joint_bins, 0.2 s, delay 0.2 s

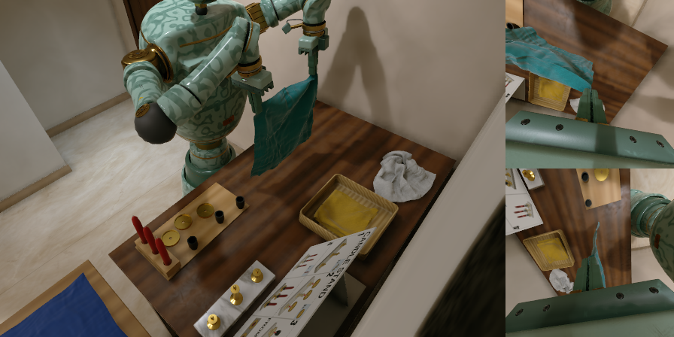R joints 102 32 -65 119 150 -133 48, 393 -99 368, 9 11 -99, -100 1 -9, 2. L joints 130 46 -97 122 148 -112 120, 392 177 371, 10 2 -99, -14 99 1, 2. Torso joints 313. Base. Camera 897 -651 897, -48 50 -72, 74 67 -2

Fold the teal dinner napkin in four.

119 128 124 133 119 129 129 0 114 131 132 135 117 129 121 0 128 128 128 128
